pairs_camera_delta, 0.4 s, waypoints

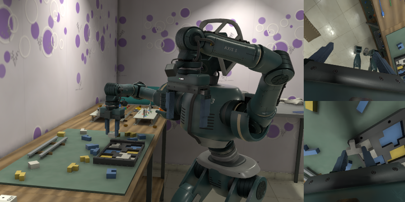R -190 151 1609, -3 99 17, 90 10 -43, 40. L 91 46 898, -3 99 17, -66 -15 74, 110. Base. Camera 499, 3 -99 -17

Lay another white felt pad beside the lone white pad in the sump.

R: position x=-1 y=+5 z=-28 rotation rx=-1.2 ry=+37.7 rz=+6.4 grip=-2 | L: position x=+0 y=+0 z=+0 | base forward=+0 left=+0 turn_left=+0.0
